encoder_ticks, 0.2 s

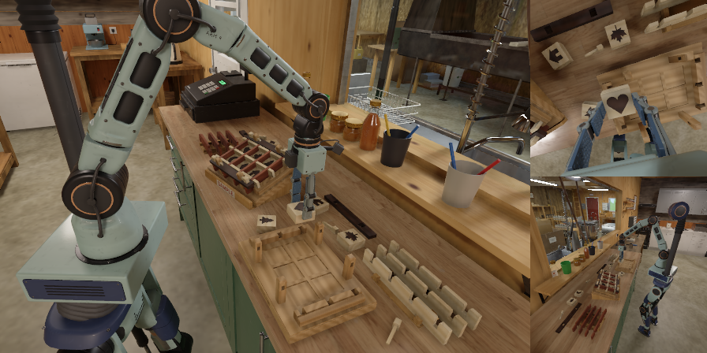R joints -15 24 9 105 -4 51 4, 465 179 150, 0 0 -100, 37 -93 0, 57. Torso joints 442. Base. Camera 369 -561 650, 0 87 -49, 100 2 2
1879,2320,2152,3245,1997,2630,2094,57,442,0,0,2048

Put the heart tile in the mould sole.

1915,2331,2146,3284,1991,2581,2038,48,442,0,0,2048
